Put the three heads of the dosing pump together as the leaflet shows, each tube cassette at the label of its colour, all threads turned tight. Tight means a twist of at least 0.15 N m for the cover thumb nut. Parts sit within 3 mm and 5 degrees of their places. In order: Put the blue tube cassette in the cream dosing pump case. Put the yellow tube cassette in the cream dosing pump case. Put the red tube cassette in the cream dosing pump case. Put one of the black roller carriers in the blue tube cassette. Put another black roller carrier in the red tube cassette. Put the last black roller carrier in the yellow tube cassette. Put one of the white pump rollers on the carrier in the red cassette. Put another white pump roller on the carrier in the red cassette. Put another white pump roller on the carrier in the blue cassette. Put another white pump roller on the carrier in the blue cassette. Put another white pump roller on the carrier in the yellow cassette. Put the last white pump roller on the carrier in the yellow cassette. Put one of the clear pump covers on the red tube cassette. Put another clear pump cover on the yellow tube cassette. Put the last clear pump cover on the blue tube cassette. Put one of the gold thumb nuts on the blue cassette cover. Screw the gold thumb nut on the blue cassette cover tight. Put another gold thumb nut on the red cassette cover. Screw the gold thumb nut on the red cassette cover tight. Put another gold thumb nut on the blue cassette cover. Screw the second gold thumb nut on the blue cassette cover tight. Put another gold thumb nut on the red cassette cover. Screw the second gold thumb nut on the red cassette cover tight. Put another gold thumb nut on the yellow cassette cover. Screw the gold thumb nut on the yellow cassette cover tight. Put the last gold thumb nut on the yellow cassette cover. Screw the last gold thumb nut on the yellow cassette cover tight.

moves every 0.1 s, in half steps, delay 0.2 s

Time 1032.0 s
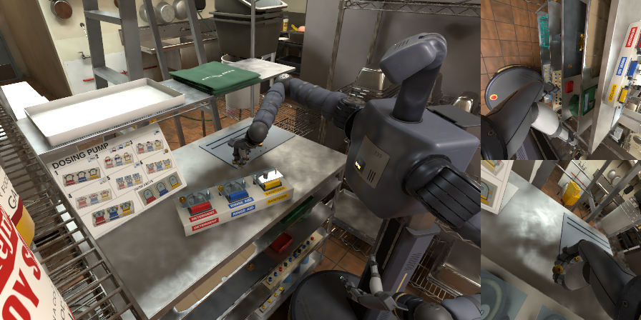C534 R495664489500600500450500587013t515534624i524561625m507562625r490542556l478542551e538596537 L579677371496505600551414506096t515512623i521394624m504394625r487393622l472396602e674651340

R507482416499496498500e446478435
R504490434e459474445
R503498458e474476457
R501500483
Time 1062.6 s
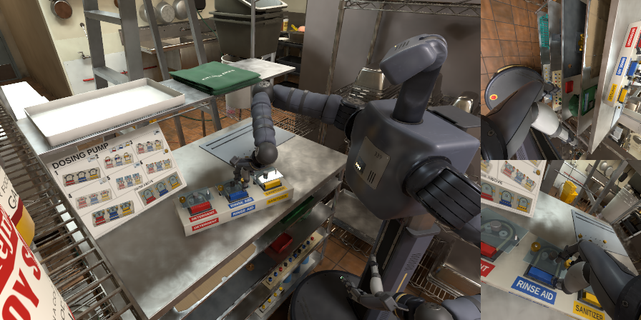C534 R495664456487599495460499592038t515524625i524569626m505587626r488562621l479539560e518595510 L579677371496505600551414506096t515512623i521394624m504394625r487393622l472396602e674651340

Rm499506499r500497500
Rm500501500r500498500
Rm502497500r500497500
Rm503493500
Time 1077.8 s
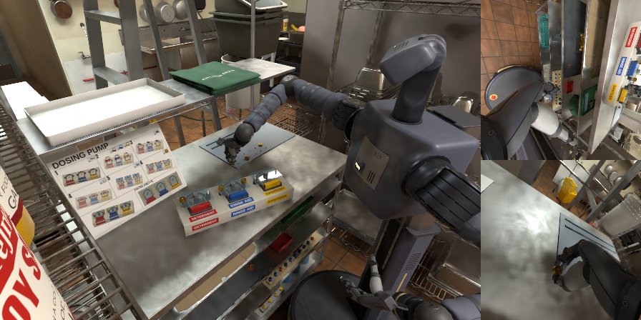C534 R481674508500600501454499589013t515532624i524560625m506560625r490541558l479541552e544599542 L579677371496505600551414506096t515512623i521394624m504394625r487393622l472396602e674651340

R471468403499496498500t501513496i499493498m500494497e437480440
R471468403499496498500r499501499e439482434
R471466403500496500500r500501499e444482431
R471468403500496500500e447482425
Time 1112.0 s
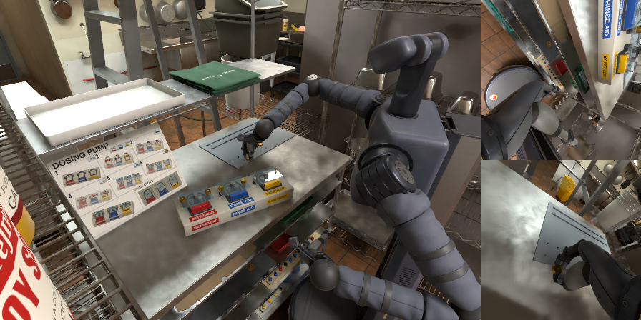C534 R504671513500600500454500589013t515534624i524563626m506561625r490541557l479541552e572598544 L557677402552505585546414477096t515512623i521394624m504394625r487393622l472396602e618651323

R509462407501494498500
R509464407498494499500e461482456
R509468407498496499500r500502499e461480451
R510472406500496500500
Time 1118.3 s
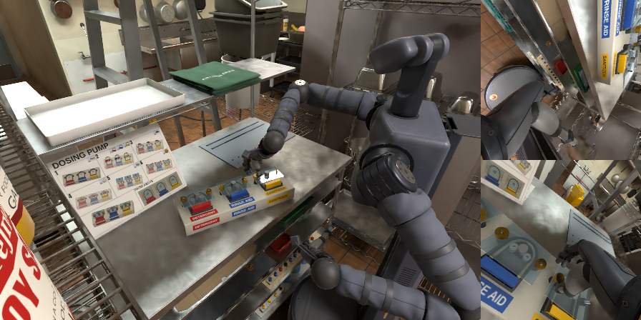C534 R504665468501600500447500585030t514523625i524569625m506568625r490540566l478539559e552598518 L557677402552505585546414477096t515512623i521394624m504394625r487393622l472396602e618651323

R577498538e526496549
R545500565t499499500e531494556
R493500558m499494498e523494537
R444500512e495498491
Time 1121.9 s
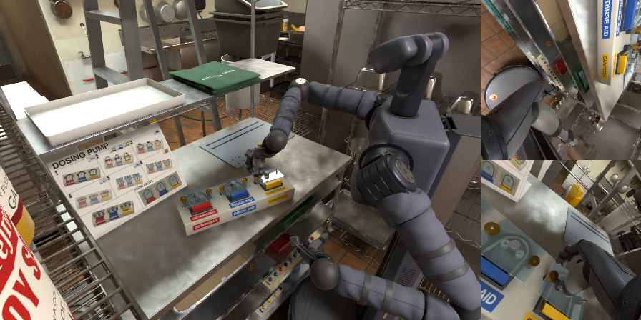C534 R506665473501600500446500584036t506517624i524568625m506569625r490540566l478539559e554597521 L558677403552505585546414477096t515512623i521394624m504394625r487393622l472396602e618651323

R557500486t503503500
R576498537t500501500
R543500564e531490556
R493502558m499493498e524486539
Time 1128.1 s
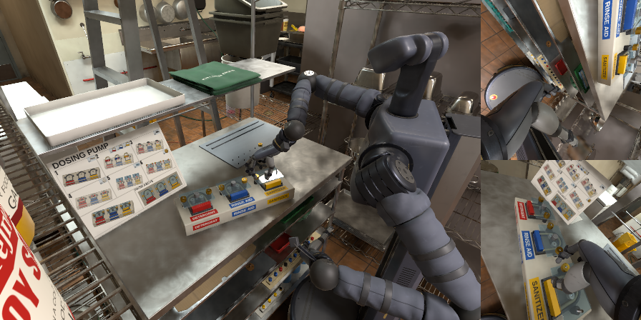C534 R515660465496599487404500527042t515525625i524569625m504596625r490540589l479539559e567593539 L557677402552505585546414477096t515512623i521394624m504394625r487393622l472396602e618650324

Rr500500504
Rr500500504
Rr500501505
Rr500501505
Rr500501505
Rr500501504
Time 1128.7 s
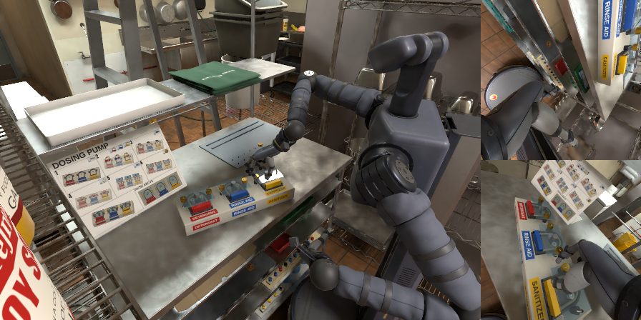C534 R515660465496599487404500527042t515525625i524569625m504596625r490541598l479539559e567593539 L557677402552505585546414477096t515512623i521394624m504394625r487393622l472396602e618650324

Rr500501504
Rr500501504
Rr499502504
Rr500502504
Rr500502504
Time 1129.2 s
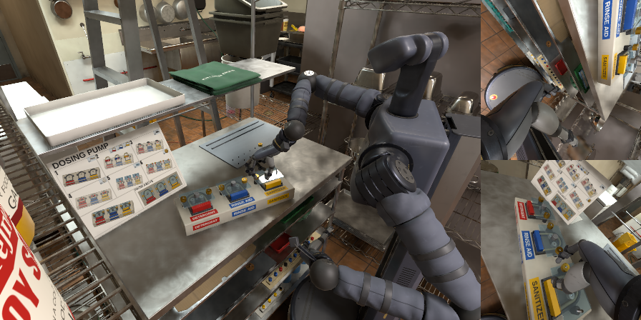C534 R515660465496599487404500527042t515525625i524569625m504596625r489542603l479539559e567593539 L557677402552505585546414477096t515512623i521394624m504394625r487393622l472396602e618650324

Rr500501504
R500506500r500502504
R500516500r499502504
R500520500r499502504
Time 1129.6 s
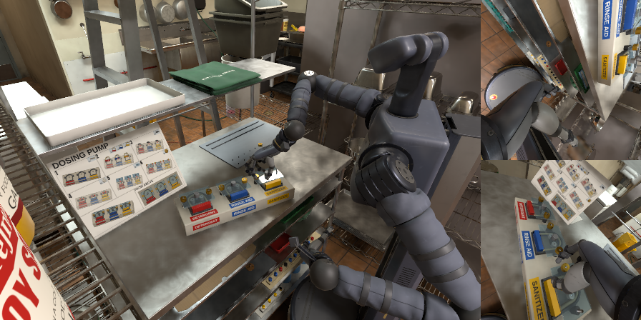C534 R515660465496599487404500527042t515525625i524569625m504596625r489545609l479539559e567594539 L557677402552505585546414477096t515512623i521394624m504394625r487393622l472396602e618650324

R500518500r499502504
R502512501r500503504
R502506501r500503504
Rr500503504
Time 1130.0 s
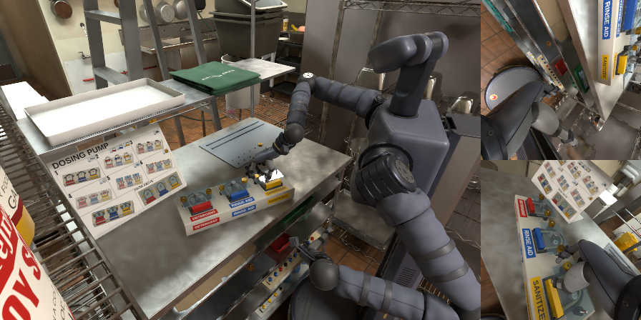C534 R515665465496599487404500527042t515525625i524569625m504596625r488548615l479539559e566596538 L557677402552505585546414477096t515512623i521394624m504394625r487393622l472396602e618650324

Rr500504504
Rr499504503
Rr499504503
Rr499506504
Rm500487500r501509501
Rr502507499
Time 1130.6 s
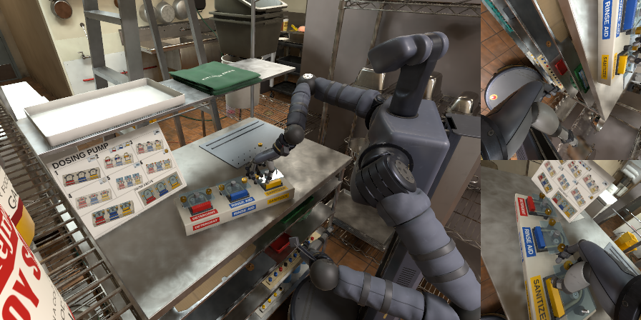C534 R515665465496599487404500527042t515525625i524569625m504596625r488552620l479539559e567596539 L557677402552505585546414477096t515512623i521394624m504394625r487393622l472396602e618650324

Rr502507499
Rm500494499r502507499
Rm499493499r501509501
Rm499491498r499512503
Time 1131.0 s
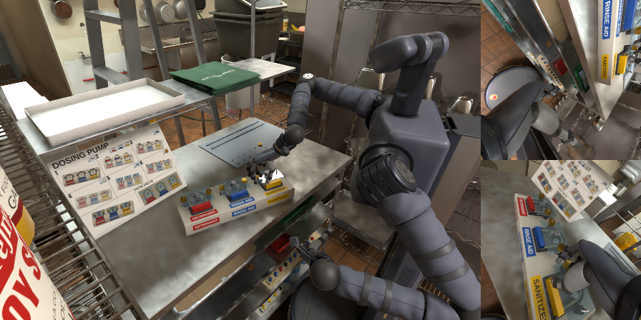C534 R515665465496599487404500527037t515525625i524569625m504585626r490555617l479539559e567596539 L557677402552505585546414477096t515512623i521394624m504394625r487393622l472396602e618650324

Rm499491498r496514505
Rm499491498
Rm499492499r495513504
Rm499494500r495513504
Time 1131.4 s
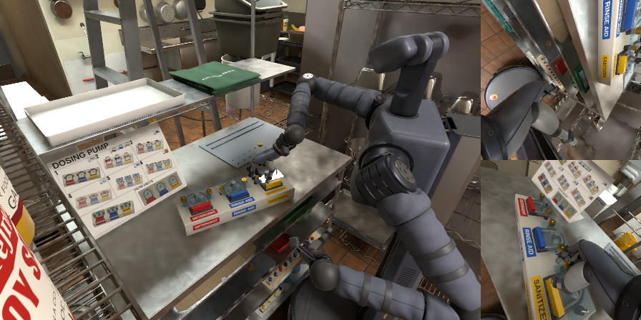C534 R515664464496599487404500526035t515525625i524569625m504581625r488558618l479539559e566596538 L557677402552505585546414477096t515512623i521394624m504394625r487393622l472396602e618650324

Rm499496500r496514504
R498504508m500499500r499514504
Rm501501500r502514504
R495504506498510499500m501502500r503514504
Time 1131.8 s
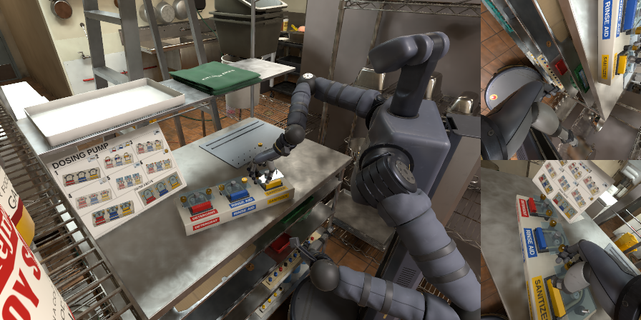C534 R515664464496599487403500526035t515525625i524569625m504582625r487559618l479539559e566596538 L557677402552505585546414477096t515512623i521394624m504394625r487393622l472396602e618650324

R490504502498526499500m501502500r503514504
R486506498500536500500m499502500r503514504
R483506494500540500500m497501500r502514504e467506461
R483504494500540500500m494500499r500514504
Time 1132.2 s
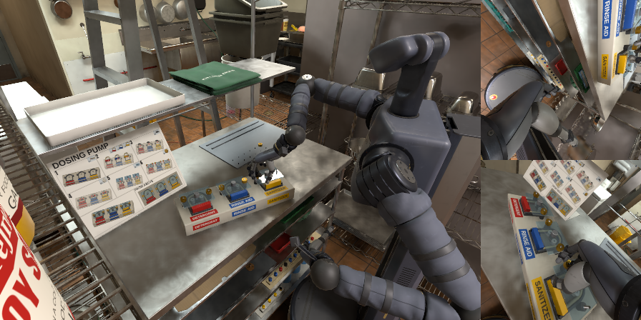C534 R514664464494599488409500541036t515525625i524569625m506584625r489561619l479539559e563597535 L558677402552505585546414477096t515512623i521394624m504394625r487393622l472396602e618650324

R482504496500540500500m495498499r498514504
R483506499498540499500m495497499r496514504
R484508501498540499500m495496499r495514503
R487508505500532500500m496497499r496514503
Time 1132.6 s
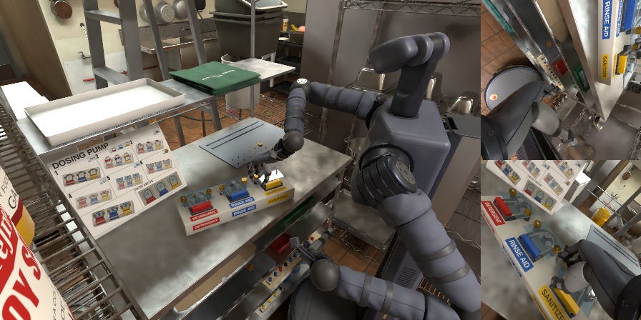C534 R511664462490599490427500569035t515525625i524569625m503583625r487562619l479539559e557599526 L557677402552505585546414477096t515512623i521394624m504394625r487393622l472396602e618651323

R494508508m498498500r499514503
Rm500500501r503514503
R499508511498502499500m502501501
Rm503502501r503513503
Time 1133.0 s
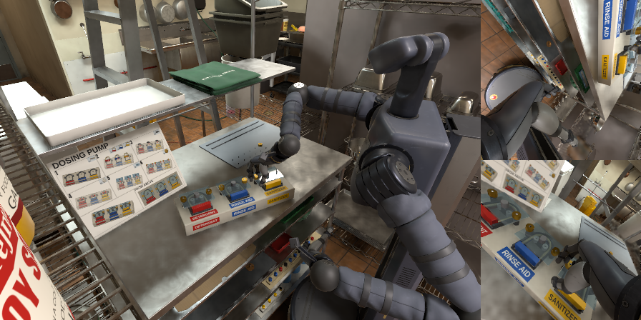C534 R510664461489599492434499576035t515525625i524569625m503582625r487563619l479539559e554601522 L557677402552505585546414477096t515512623i521394624m504394625r487393622l472396602e618651323

R494508508498510499500m502503501r504513503e497500497
R488508508498526499500m500504501r503512503e490506484
R484508506500536500500m497505500r501512503e485512471
R481508507500540500500m494505500r498511503e485514471
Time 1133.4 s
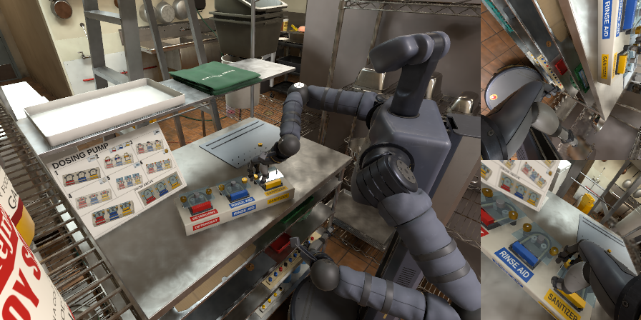C534 R510664462488599493445500583035t515525625i524569625m507583626r490564619l479539559e553601520 L558677402552505585546414477096t515512623i521394624m504394625r487393622l472396602e618650324

R482506510500540500500m494504499r495510503
R484506510498540499500m494502499r495510503
R489506510498532499500m496496498r495509503e490498478
R498508510m497495498r497509503
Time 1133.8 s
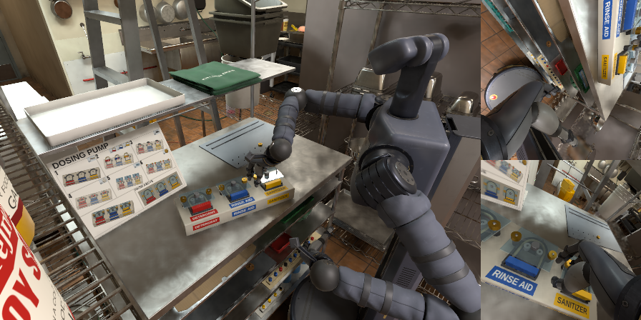C534 R506664462487599496471500596037t515525625i524568625m502586625r486564619l479539559e550604513 L557677402552505585546414477096t515512623i521394624m504394625r487393622l472396602e618651323

Ri500501500m498496499r500509503
R505508509500502500500i501502500r503509503
hold
Rr503510503
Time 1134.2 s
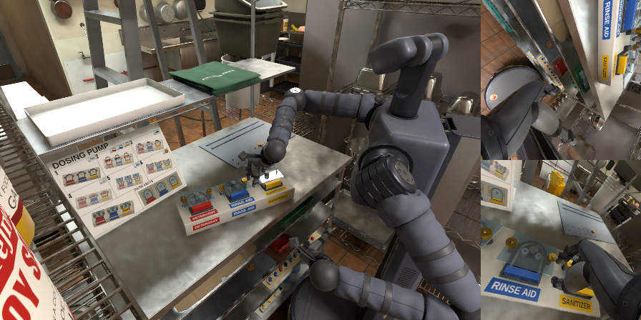C534 R506664462487599497474500596037t515525625i524569625m503585625r487563619l479539559e549602511 L557677402552505585546414477096t515512623i521394624m504394625r487393622l472396602e618651323

R501506507m496512499r502493501
Rm495514500
R500506504m494515500
Rm499510499r500498500
R500502500m503500500r500499500
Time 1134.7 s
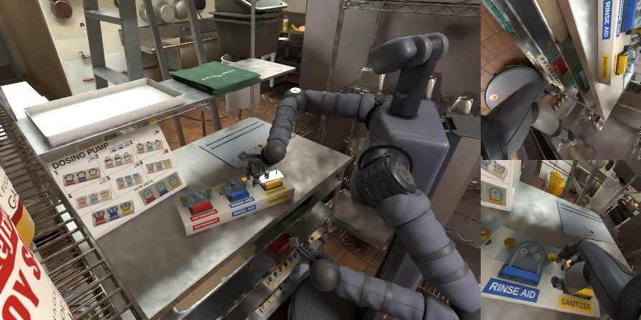C534 R506664463487599497474500597043t515525625i524569625m498598625r489555620l479539559e549602512 L557677402552505585546414477096t515512623i521394624m504394625r487393622l472396602e618651323

Rm504495500
hold
Rm502494500
Rm502493501
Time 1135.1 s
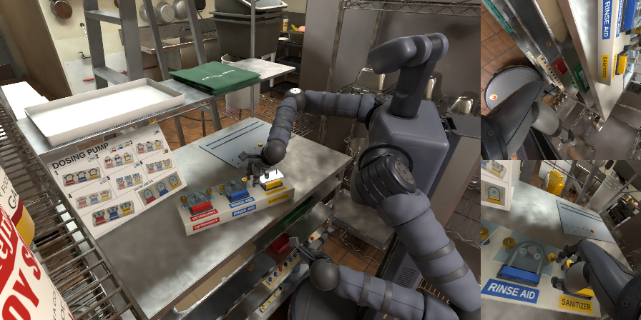C534 R506665463487599497474500597044t515525625i524569625m501598624r489555620l479539559e549602512 L557677402552505585546414477096t515512623i521394624m504394625r487393622l472396602e618651323

Rm502493501
Rm501496501
Rm499500501
Rm497504500
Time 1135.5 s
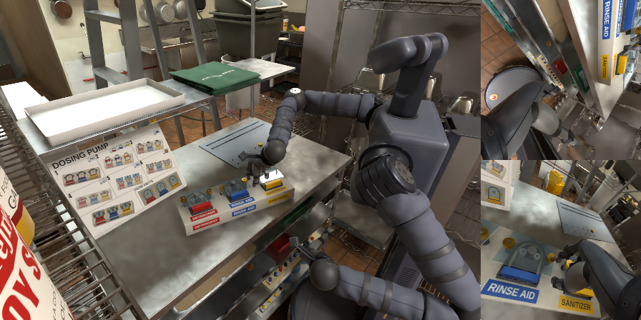C534 R506665463487599497474500597040t515525625i524569625m504591625r489554620l479539559e549602512 L557677402552505585546414477096t515512623i521394624m504394625r487393622l472396602e618651323

R503502499500490500500m496508499
R505502498500476500500m495511498
R509500500498466499500m497511498
R511500501497462501500m500506499
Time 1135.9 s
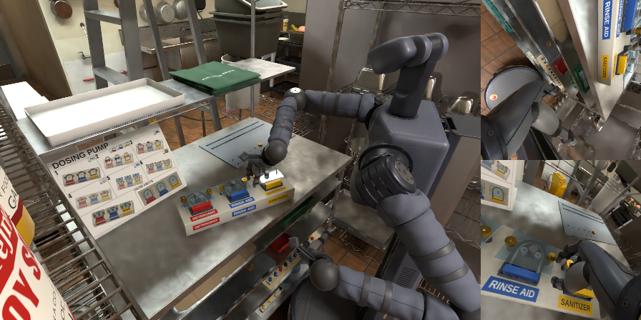C534 R507665462487599496466499594043t515525625i524569625m500598624r489554620l479539559e550602513 L557677402552505585546414477096t515512623i521394624m504394625r487393622l472396602e618651323

R511500501499460502500m503497501
R513500501500460500500m503493501r500501501
R513500501500462500500m502493501e518484532
R512500503500462500500e519482531
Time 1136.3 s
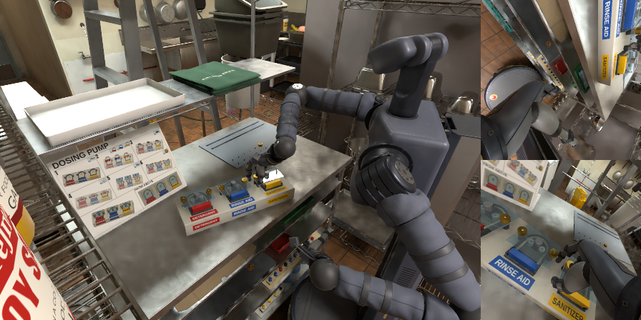C534 R509665462489599492437500578044t515525625i524569625m501598624r489553620l479539559e553600521 L557677402552505585546414477096t515512623i521394624m504394625r487393622l472396602e618651323

R511500505500460500500e523484537
R511500505498462499500m500499500
R511502505498462499500
R510502507500462500500
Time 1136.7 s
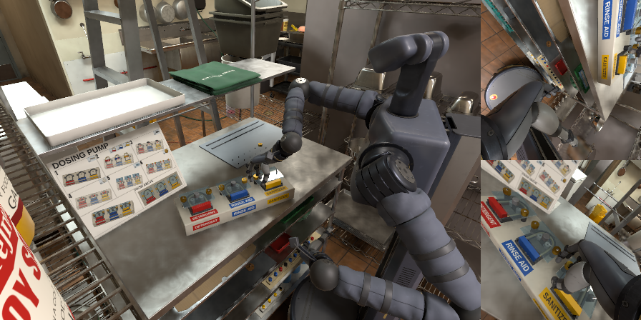C534 R512664463492599489417500556042t515525625i524569625m502596624r489553620l479539559e558596528 L557677402552505585546414477096t515512623i521394624m504394625r487393622l472396602e618650324

R509502509500462500500
R509500509498460499500
R506500507498470499500
R501500503500486500500
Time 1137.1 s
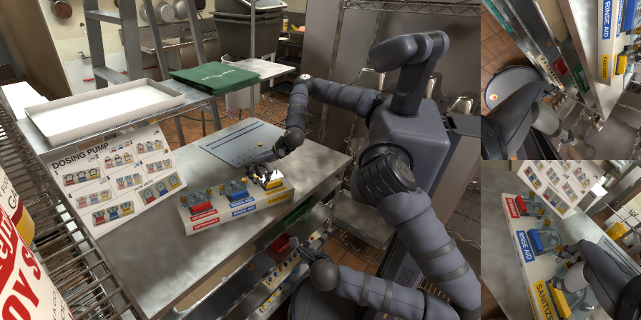C534 R514665464496599487405500533042t515525625i524569625m502596624r489553620l479539559e564595536 L557677402552505585546414477096t515512623i521394624m504394625r487393622l472396602e618650324

hold
hold
hold
hold
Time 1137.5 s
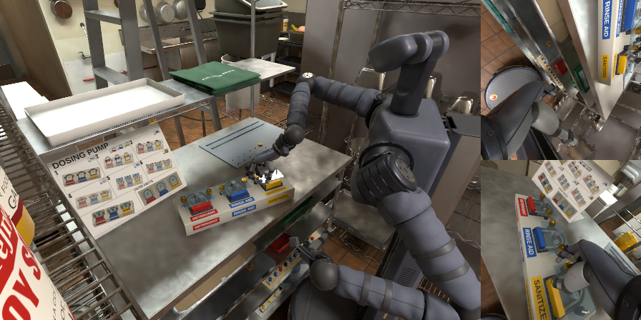C534 R515664464496599487404500527042t515525625i524569625m502596624r489553620l479539559e566595538 L557677402552505585546414477096t515512623i521394624m504394625r487393622l472396602e618650324

Rm502493501r501507502
Rm502488501r502509501
Rm502489501r503507499
Rr503507499
R497502501r502509500
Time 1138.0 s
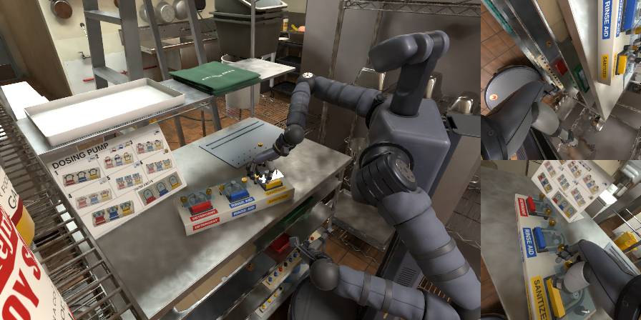C534 R515664464496599487404500527037t515525625i524569625m504585626r491556618l479539559e566595538 L557677402552505585546414477096t515512623i521394624m504394625r487393622l472396602e618650324

Rr499512503
Rr497514505
Rr497514504
Rr496514504
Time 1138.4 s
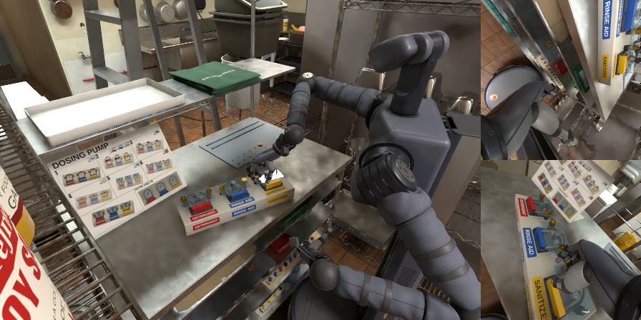C534 R515664464496599487404500527036t515525625i524569625m504583626r490560618l479539559e566595538 L558677402552505585546414477096t515512623i521394624m504394625r487393622l472396602e618650324

Rr495514504
Rr496514504
Rr498514504
R496506509498504499500r501514504e502496501
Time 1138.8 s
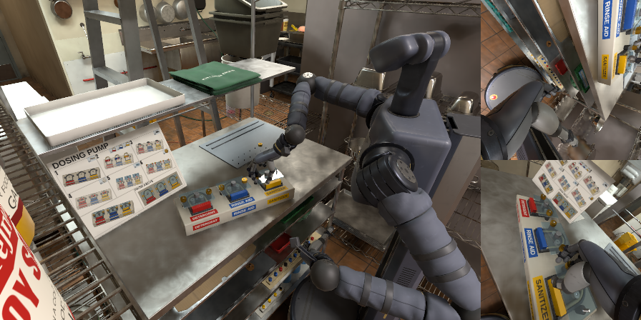C534 R515664463496599487404500526036t515525625i524569625m504583626r488560618l479539559e566595537 L557677402552505585546414477096t515512623i521394624m504394625r487393622l472396602e618650324

R492506507498518499500r504514503
R488506503500532500500r504514503
R483506499500538500500m500499499r505514503
R482504496500538500500m498499499r503514503
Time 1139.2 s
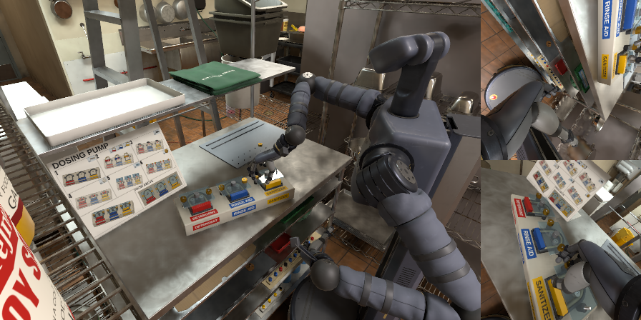C534 R515664463494599487408500538036t515525625i524569625m505583626r491561618l479539559e563595535 L558677402552505585546414477096t515512623i521394624m504394625r487393622l472396602e618650324

R482504496500538500500m497499499r501514504e471508463
R481504498500540500500m496500499r498514504e472506461
R482504501500540500500m495501500r496514504e475510462
R483504503500536500500m496502500r495514504e479512464
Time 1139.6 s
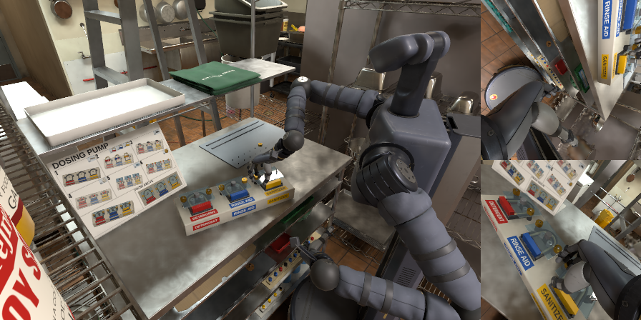C534 R511664462491599490425500566035t515525625i524569625m503582625r490562618l479539559e557597526 L557677402552505585546414477096t515512623i521394624m504394625r487393622l472396602e618649324

R489506506500524500500m498503501
Rm501504501r498513503
Rm504505502r502513503
R499506511m506505501r504512503
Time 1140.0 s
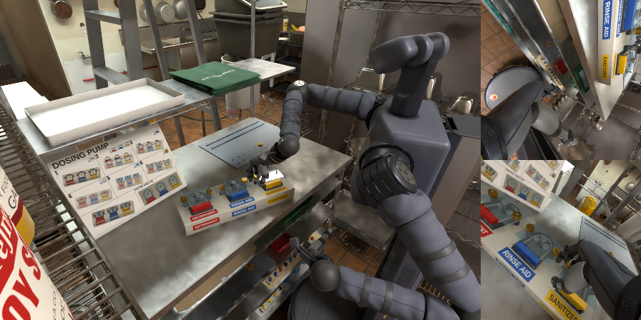C534 R510664461489599492435499576036t515525625i524569625m502583625r487564618l479539559e554598521 L557677402552505585546414477096t515512623i521394624m504394625r487393622l472396602e618650323

R498506510498504499500m506501500r504511503 L498500504
R490506507498516499500m501498499r505511503
R484506506500530500500m497496499r503510503
R481506502500538500500r501511503
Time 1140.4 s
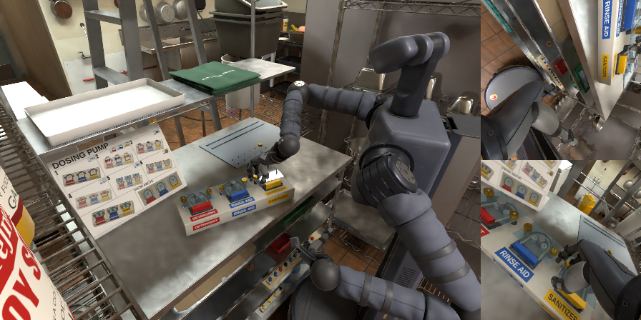C534 R510664462489599492442500581037t515525625i524569625m507586626r492563618l479539559e553599521 L558677402552505585546414477096t515512623i521394624m504394625r487393622l472396602e618650323

R479504502500538500500m495496499r498511504
R482504505500538500500m495495499r496512504e485508469
R486506507499536502500m495493499r496512504
R490506507499522502500m497493499r496512503
